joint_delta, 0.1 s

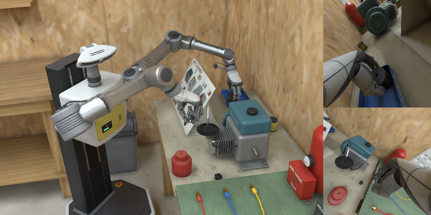R joints 112 63 -74 111 100 -67 40, 602 -64 328, 0 0 -100, 78 63 0, 7, tips 16 36 134, 26 59 136, 6 60 135, -11 46 60. L joints 88 105 -105 81 145 -57 -67, 500 665 58, 0 0 -100, -76 65 0, 55, tips 12 -13 134, 26 -85 136, 7 -84 135, -11 -47 60. Torso joints 534. Base. Camera 1143 -1070 1045, -48 72 -50, 85 53 -5

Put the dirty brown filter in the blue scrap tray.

R500500500500500500500493t496511496i499494498m500495498r500500500 L500500500500500500500515t499507500i500491500m500491500r500503507 B500500500
